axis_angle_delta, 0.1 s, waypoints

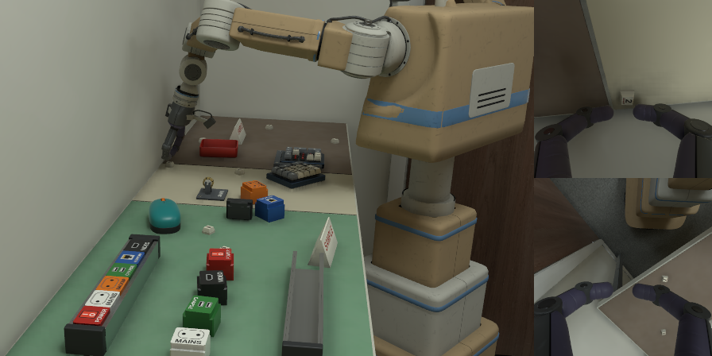R 312 -263 1053, 0 0 -100, 0 100 0, 20, tips 0 -19 130, 0 18 130. L 522 380 873, 22 15 -96, -57 82 0, 21, tips 0 19 130, 0 -18 131. Base. Camera -742 1333 1355, 66 -68 -32, -71 -70 4

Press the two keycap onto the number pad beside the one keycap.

right position: 0.0 0.0 0.0; rotation: 1.00 -0.03 -0.05 0.1; gripper: 2.1; thumb: 0.0 0.0 0.0; index: 0.0 0.0 0.0
left position: -0.2 0.2 -0.7; rotation: 0.00 0.02 -1.00 3.8; gripper: 2.0; thumb: 0.0 0.0 0.0; index: 0.0 0.0 -0.1
